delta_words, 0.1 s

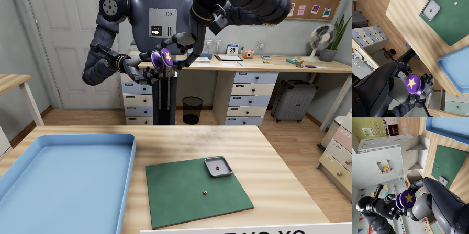R -54 150 557, 84 -49 -25, 14 63 -77, 48, tips 16 18 123, 23 83 128, 7 80 125, -10 43 56, -22 42 51. L -15 129 541, -83 50 26, -56 -69 -46, 66, tips 15 -6 125, 24 -87 126, 7 -87 126, -10 -40 66, -21 -40 59. Base. Camera 504, 2 52 85, 100 -4 0

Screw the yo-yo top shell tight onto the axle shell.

R right 1 down 2 tipnear 5 cw 3 tipleft 1 close 15t500533489i501496500m499473490r500500500l500500500 L down 1 tipaway 4 ccw 3 tipright 1t500500500m500500500r500500500l500500500 B500500500
